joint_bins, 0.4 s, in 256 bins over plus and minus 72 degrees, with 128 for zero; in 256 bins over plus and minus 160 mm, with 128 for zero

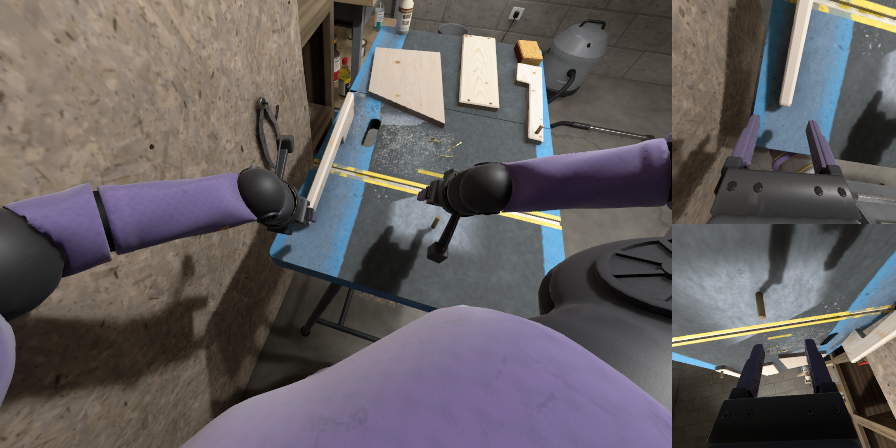R joints 49 89 -89 121 24 -50 105, 292 -352 84, 49 -24 -84, 60 79 12, 46. L joints 82 3 -113 81 -122 47 -124, 383 -103 83, 35 -30 -89, -64 -76 1, 53. Torso joints 486. Camera 89 -35 514, 47 -24 -85, -45 -89 0

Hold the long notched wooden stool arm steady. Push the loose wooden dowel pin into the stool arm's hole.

128 127 128 135 133 108 132 158 122 125 125 119 124 119 122 188 128
